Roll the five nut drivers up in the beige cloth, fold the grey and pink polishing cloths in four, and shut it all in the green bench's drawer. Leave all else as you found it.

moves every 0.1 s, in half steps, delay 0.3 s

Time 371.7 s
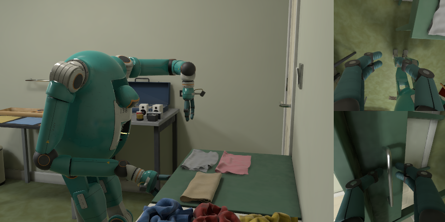C509 R509634592590534474467594510022t500479645i512518647m488519647e384600598 L527581699501600500473500404032t500525646i512476647m488476647e510523771

Rt500504501i500494500m500495500
Rt500504501i500494500m500495500
Rt500505500i500494500m500495500
Rt500506500i500494500m500495500
Rt500506500m500494500
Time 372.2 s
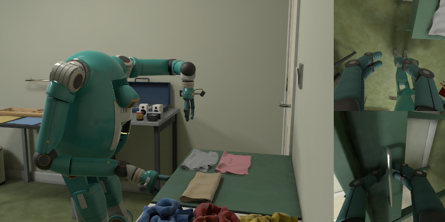C509 R509634592590534474467594510010t500485646i512511647m488513647e384600598 L527581699501600500473500404032t500525646i512476647m488476647e510523771

Rt500506500i500498499m500495500
Rt500503498i500495498m500497499
Rt500514492i500486493m500490494
Rt500523485i500478488m500482489
Rt500527482i500476486m500479488
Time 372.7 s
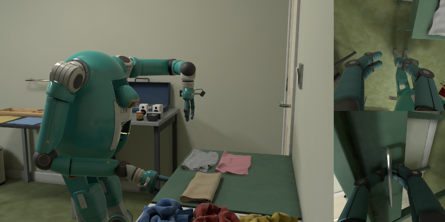C509 R509634592590534474467594510000t500492646i512506647m488507647e384600598 L527581699501600500473500404032t500525646i512476647m488476647e510523771

hold
Ri500478487
Rt500523485
hold
hold
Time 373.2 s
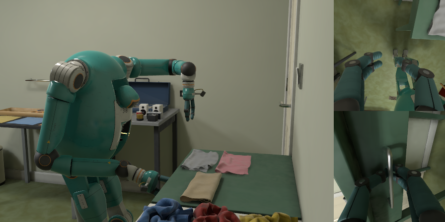C509 R510635592590534474467594510000t500496643i512502645m488503644e384601598 L528581698501600500473500404032t500525646i512476647m488476647e510523771

hold
R489498504
R484498504
R479500506
R473500508
R469500510
R466500511
R460500513
R456500513
R452500514
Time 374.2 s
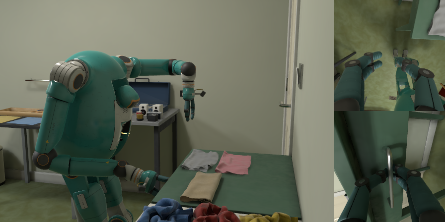C509 R507635593591534474468594510000t500496643i512502645m488503645e381600599 L528581698501600500473500404032t500525646i512476647m488476647e510523771

R450500515
R450500515
R452500514
R452500514
R451500517
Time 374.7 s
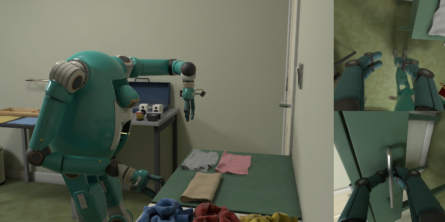C509 R499635595591534474468594510000t500496643i512502645m488502645e374598603 L528581698501600500473500404032t500525646i512476647m488476647e510523771

R451500517
R450500515
R450500515
R451500517
R451500517
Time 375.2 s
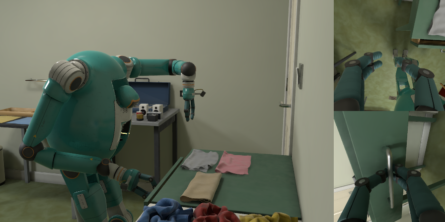C509 R489635598590534474468594510000t500496643i512502645m488502644e364593610 L528581698501600500473500404032t500525646i512476647m488476647e510523771

R451500517
R451500517
R453498516500500500500
R453500516
R453500516
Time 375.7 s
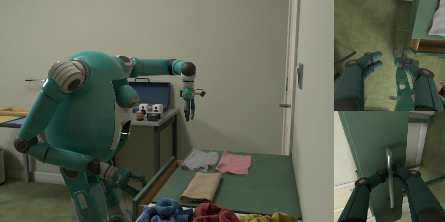C509 R479635601590534474467594509000t500496643i512502645m488502644e356587621 L528581698501600500473500404032t500525646i512476647m488476647e510523771

R453500516
R456500515
R460500513
R464500512
R468500511
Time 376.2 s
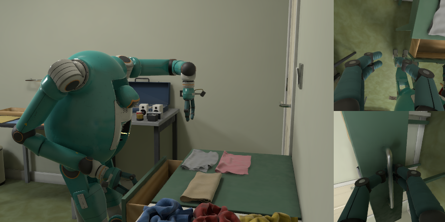C509 R471635603590534474467594509000t500496643i512501645m488502644e351582625 L528581699501600500473500404032t500525646i512476647m488476647e510523771

R472500511
R476500509
R480500508
hold
hold
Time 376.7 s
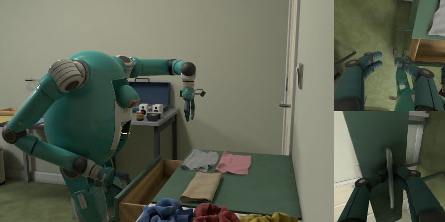C509 R465635605590534474468594510000t500496643i512501645m488502644e346579617 L528581698501600500473500404032t500525646i512476647m488476647e510523771

hold
R483500507
R480500508
R476500509
R476500509
R476500509
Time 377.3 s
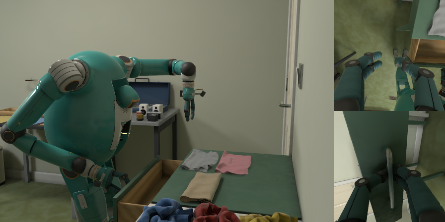C509 R464635605590534474468594510000t500496643i512502645m488502644e345579616 L528581698501600500473500404032t500525646i512476647m488476647e510523771

R476500509
R474500510
R474500510
R476500509
R476500509
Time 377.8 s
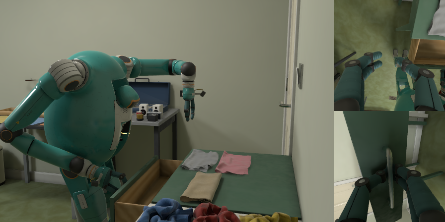C509 R461635606591534474468594510000t500496643i512502645m488502644e344577613 L528581698501600500473500404032t500525646i512476647m488476647e510523771

R474500510
R474500510
R476500509
R476500509
R474500510
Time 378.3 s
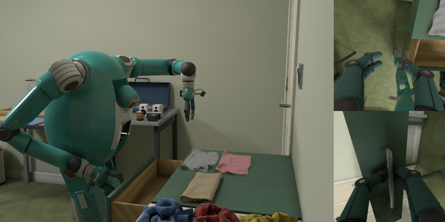C509 R458635607590534474468594510000t500496643i512502645m488502644e342575611 L528581698501600500473500404032t500525646i512476647m488476647e510523771

R474500510
R474500510
R474500510
R474500510
R476500509
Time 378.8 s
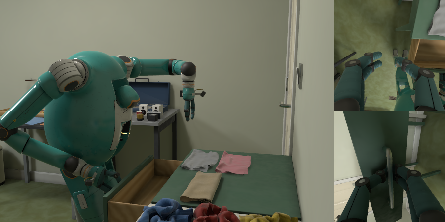C509 R455635608591534474468594510000t500496643i512502645m488502645e341574610 L528581698501600500473500404032t500525646i512476647m488476647e510523771

R476500509
R474500510
R474500510
R474500510
R474500510
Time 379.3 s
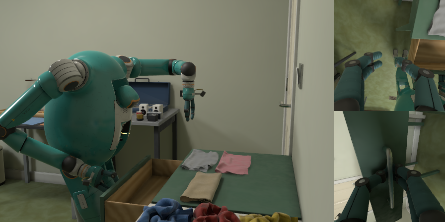C509 R452635609591534474468594510000t500496643i512502645m488502644e339572608 L528581698501600500473500404032t500525646i512476647m488476647e510523771

R474500510
R474500510
R474500510
R474500510
R474500510
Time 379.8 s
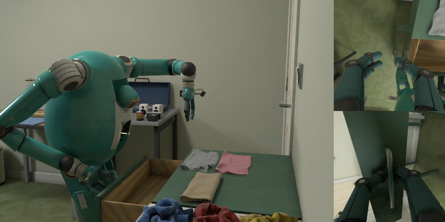C509 R449635610591534474468594510000t500496643i512502645m488502644e338571607 L528581698501600500473500404032t500525646i512476647m488476647e510523771

R478500509
hold
hold
R498500501500500500500 L498498501
hold
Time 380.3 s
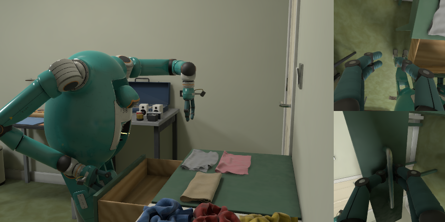C509 R446635611591534474468594510000t500496643i512502645m488502644e338569606 L528581698501600500473500404032t500525646i512476647m488476647e510523771

Rt500523485
Rm500483490
hold
R500500500500500500500
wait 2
Rt500521485
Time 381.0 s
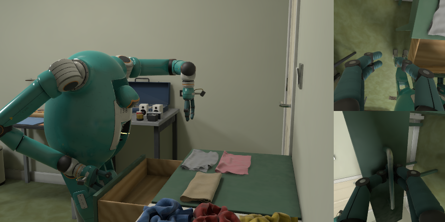C509 R447635610591533474468594510000t500498642i512500645m488501644e338570606 L528581698501600500473500404032t500525646i512476647m488476647e510523771

R500500500t500520485 L500498500
Ri500481488m500484490
hold
Rt500519486i500482489m500485491
Rt500512491i500491494m500491495
Rt500498499i500503500m500502500
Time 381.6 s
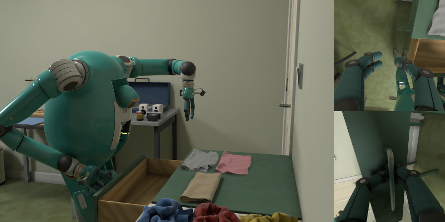C509 R448635610591533474468594510000t500499641i512500644m488501644e338570606 L528580699501600500473500404032t500525646i512476647m488476647e510523771

Rt500486503i500513503m500512503
Rt500478503i500521503m500520503
Rt500476503i500524503m500523503
Rt500484501i500517501
Rt500489502i500509500
Rm500503500
Rt500493503i500500499
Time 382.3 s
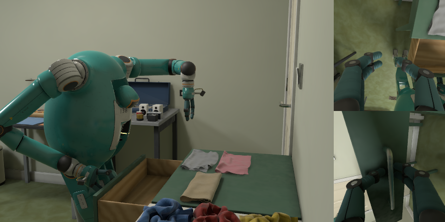C509 R447635610591534474468594510027t500479643i512523648m488523647e338570606 L527580699501600500473500404032t500525646i512476647m488476647e510523771

Rt500493504m500499500
Rt500492504
hold
Rt500491503
Ri500499500m500499499
R509498496501500502500t500491503e507506474
